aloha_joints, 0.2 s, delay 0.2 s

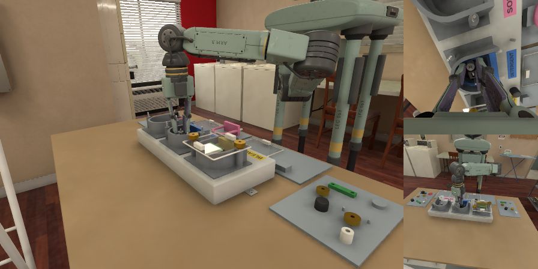R joints -43 110 81 96 69 97 55, 726 -68 97, 0 0 -100, -94 35 0, 21. Torso joints 589. Base. Camera 1073 500 309, -56 -75 -34, -79 61 -3
[-0.755, 1.919, 1.412, 1.667, 1.207, 1.688, 0.964, 0.18, 0.589, 0.000, 0.000, 0.000]

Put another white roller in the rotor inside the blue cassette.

[-0.825, 1.965, 1.345, 1.619, 1.159, 1.761, 1.014, 0.23, 0.589, 0.000, 0.000, 0.000]
